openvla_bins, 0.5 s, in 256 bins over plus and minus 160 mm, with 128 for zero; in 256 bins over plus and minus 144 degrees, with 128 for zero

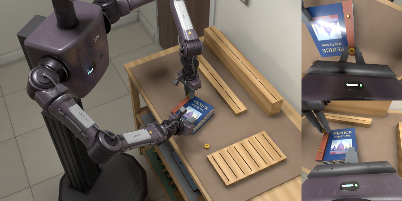R 187 89 1819, 60 -15 78, 74 47 -48, 0. L 179 -27 1907, 6 67 74, -60 -57 56, 21. Base. Camera 1498, -6 -67 -74

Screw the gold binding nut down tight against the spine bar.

128 128 128 128 128 128 1 128 128 128 128 126 126 83 128 128 128
